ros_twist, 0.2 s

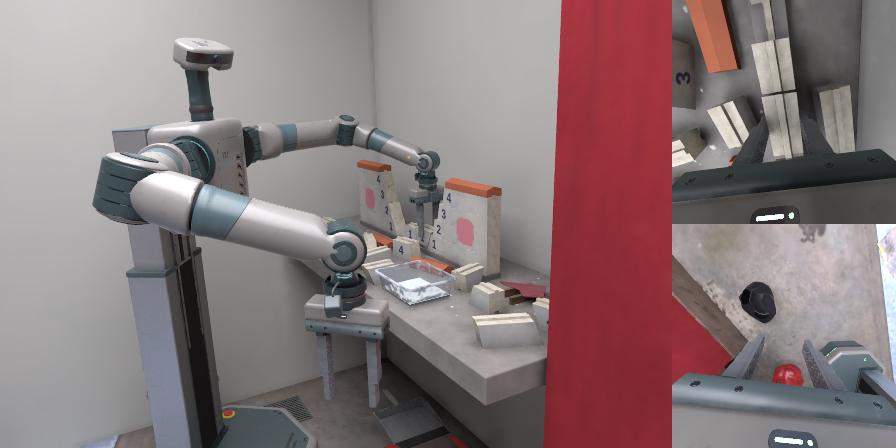R 541 -608 100, 0 -1 -100, -98 18 0, 67. L 653 478 71, -1 0 -100, 83 56 0, 49. Base. Camera 687 -1363 592, -19 95 -25, 98 18 -6

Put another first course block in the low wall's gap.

right_twist: {linear: {x: 0.000, y: 0.000, z: 0.000}, angular: {x: 0.00, y: 0.00, z: 0.00}}
right_gripper: {position: 0.067}
left_twist: {linear: {x: -0.003, y: 0.000, z: -0.014}, angular: {x: -0.02, y: -0.01, z: 0.00}}
left_gripper: {position: 0.039}
cmd_vel: {linear: {x: 0.000, y: 0.000}, angular: {z: 0.00}}
